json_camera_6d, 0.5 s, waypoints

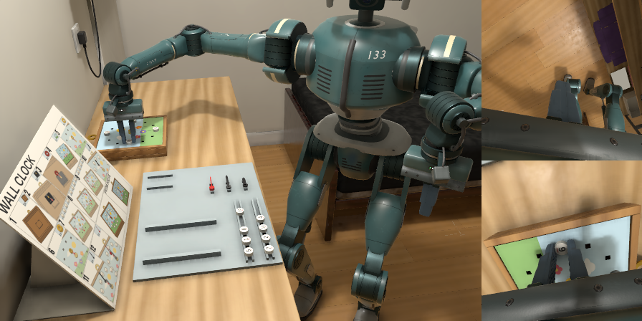R -345 -67 1351, 2 86 51, -99 9 -10, 18. L 367 95 868, 3 85 53, -83 -27 48, 0. Base. Camera 690, -3 -85 -52
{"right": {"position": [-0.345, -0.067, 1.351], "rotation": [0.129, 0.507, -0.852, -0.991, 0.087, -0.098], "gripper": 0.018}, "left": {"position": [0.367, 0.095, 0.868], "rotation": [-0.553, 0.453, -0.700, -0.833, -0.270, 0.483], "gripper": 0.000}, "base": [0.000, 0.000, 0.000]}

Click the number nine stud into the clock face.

{"right": {"position": [-0.344, -0.056, 1.357], "rotation": [0.130, 0.508, -0.852, -0.991, 0.087, -0.099], "gripper": 0.000}, "left": {"position": [0.367, 0.095, 0.868], "rotation": [-0.553, 0.453, -0.700, -0.833, -0.270, 0.483], "gripper": 0.000}, "base": [0.000, 0.000, 0.000]}
